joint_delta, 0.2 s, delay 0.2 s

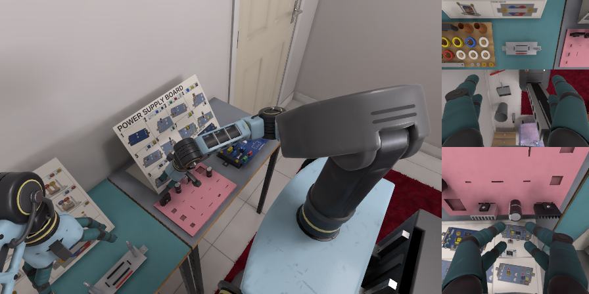R joints 66 31 -78 105 -134 86 161, 517 -69 86, 42 1 -91, -1 100 0, 30, tips 18 -23 131, 19 23 131, -19 23 131, -19 -23 131. L joints 126 69 -98 116 -67 107 -41, 383 282 319, 0 0 -100, 0 -100 0, 112, tips 19 66 131, 19 -66 131, -19 -66 131, -19 66 131. Torso joints 678. Base. Camera 70 247 814, 41 -55 -73, -79 -61 2

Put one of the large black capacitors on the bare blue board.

R490499469486477467513501t500500500m500500500r500500500 B500500500
